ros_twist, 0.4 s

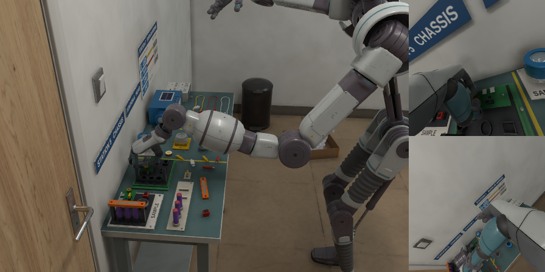R 604 24 1373, 46 73 -51, 70 -65 -30, 119, tips 21 -14 152, 30 130 154, 6 130 155. L 877 302 839, 0 -1 -100, -94 -34 0, 2, tips 24 -42 133, 27 -75 135, 8 -54 93. Base. Camera 504 1614 1807, 10 -85 -52, -99 -11 -1

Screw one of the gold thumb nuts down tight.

right_twist: {linear: {x: 0.000, y: 0.000, z: 0.000}, angular: {x: 0.00, y: 0.00, z: 0.00}}
right_gripper: {position: 0.119}
right_thumb: {thumb_x: 0.000, thumb_y: 0.000, thumb_z: 0.000}
right_index: {index_x: 0.000, index_y: 0.000, index_z: 0.000}
right_middle: {middle_x: 0.000, middle_y: 0.000, middle_z: 0.000}
left_twist: {linear: {x: 0.006, y: -0.001, z: -0.003}, angular: {x: 0.01, y: -0.01, z: -1.18}}
left_gripper: {position: 0.000}
left_thumb: {thumb_x: 0.001, thumb_y: -0.001, thumb_z: -0.004}
left_index: {index_x: 0.002, index_y: 0.011, index_z: -0.003}
left_middle: {middle_x: 0.001, middle_y: -0.001, middle_z: -0.009}
cmd_vel: {linear: {x: 0.000, y: 0.000}, angular: {z: 0.000}}
